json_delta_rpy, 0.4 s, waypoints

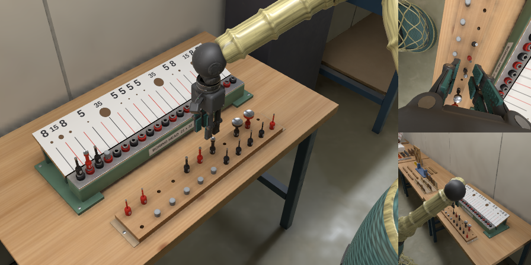R 668 -172 182, 1 1 -100, 97 -24 1, 30. Base. Camera 219 600 1043, 37 -61 -70, -85 -53 0

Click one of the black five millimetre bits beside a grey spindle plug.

{"arm": {"position": {"x": -48.0, "y": -37.2, "z": -70.6}, "rotation": {"roll": -0.2, "pitch": 0.4, "yaw": 0.1}}}
